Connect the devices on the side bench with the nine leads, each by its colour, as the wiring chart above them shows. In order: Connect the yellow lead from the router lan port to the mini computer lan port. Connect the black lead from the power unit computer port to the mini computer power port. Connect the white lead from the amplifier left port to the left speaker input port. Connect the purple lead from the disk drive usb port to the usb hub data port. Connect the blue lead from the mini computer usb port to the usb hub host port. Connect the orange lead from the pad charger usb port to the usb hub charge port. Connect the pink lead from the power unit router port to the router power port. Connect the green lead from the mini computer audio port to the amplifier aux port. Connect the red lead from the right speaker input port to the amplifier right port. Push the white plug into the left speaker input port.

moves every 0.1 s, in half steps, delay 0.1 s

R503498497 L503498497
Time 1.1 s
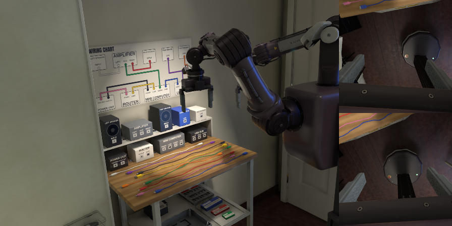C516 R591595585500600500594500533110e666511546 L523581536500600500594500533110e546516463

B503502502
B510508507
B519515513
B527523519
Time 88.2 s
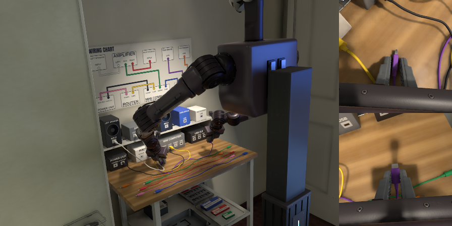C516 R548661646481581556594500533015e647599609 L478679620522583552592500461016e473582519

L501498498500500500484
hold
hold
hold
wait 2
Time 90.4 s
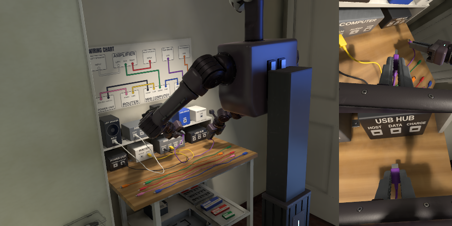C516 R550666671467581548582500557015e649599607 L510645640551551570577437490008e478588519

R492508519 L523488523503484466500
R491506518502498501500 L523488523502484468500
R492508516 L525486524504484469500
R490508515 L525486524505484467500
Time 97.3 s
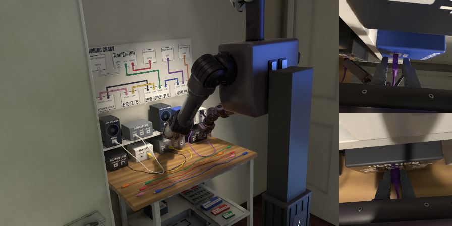C516 R539672690469583547583500556015e625598616 L516638675537500593500400500025e506597545

hold
R494494506503500502500
R498496499500500500510
R499498497
hold
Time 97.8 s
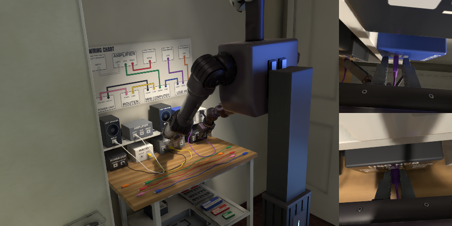C516 R539671690470583546583500556015e626598616 L516638675537500593500400500025e506597545

L502496494
hold
hold
R503496495 L498498492
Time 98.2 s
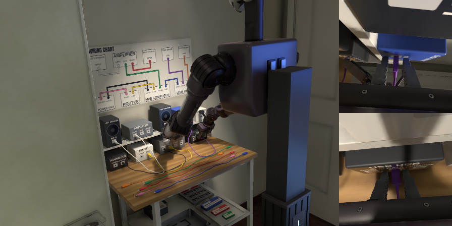C516 R538672691469583546583500556025e626598615 L516638675537500593500400500025e506598544

R511486483 L488498475
R517476471 L477496456497498501500
R522474460500504500500e536504493 L478494439490492501500e480530422
R527474456500510500500 L488496429482488502500
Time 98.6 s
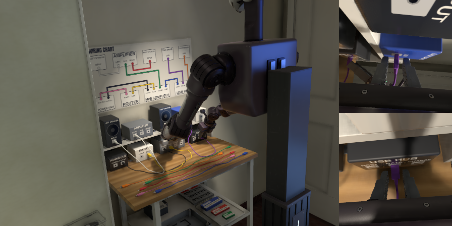C516 R540669688469583546583500556025e630599614 L513638671536502593501400502025e504601538

R531484458498518499500 L497496426476484503500
R530494462498524499500 L502494429475480505500
R527498463500524500500 L504494430472480505500
R527500463500526500500 L504494430472480505500
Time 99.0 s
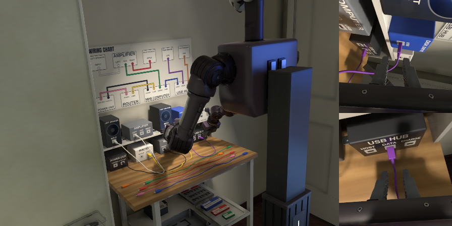C516 R547666679476583549589500545025e639601610 L512638655525519595502402519025e504607515

R529500464498526499500 L502496429473480504500
R528498461498526499500 L503498427473480504500
R528498461500526500500 L497502428472480505500
R528498461500526500500 L492506430472480505500e500494457
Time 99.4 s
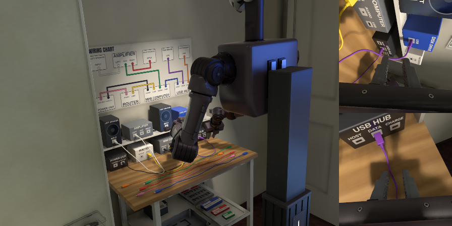C516 R553666671486584552597500526025e643602606 L513637639509540591500408540025e507609499

R528498461498526499500 L485512432472480505500e496492463
R528500461498526499500 L481516434472482505500
R529500464500526500500 L477520434471482504500
R529498464500526500500 L475524433471480504500
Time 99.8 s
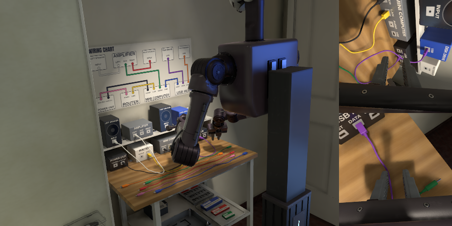C516 R560666662497584553600500506025e646602605 L510639623494559581496419559025e507607489

R528498461498526499500 L473524433472480505500
R528498458498526499500 L473522433472480505500
R530498460500526500500 L474522432472480505500
R528498461500526500500 L474522432471480504500e483488489
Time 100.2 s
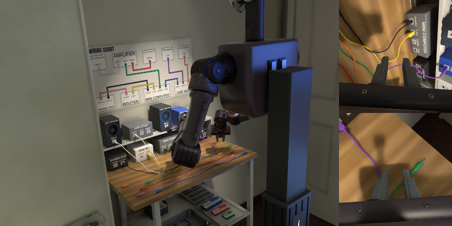C516 R566666654508585552599500486025e648601605 L504644608481575564488434574025e507605483

R528498461498526499500 L474522432471480504500e480488494
R528498461498526499500 L474522432471480507500e482490495
R528500461500526500500 L475522430471480507500e481490497
R528498461500526500500 L475520430471480504500e482490498
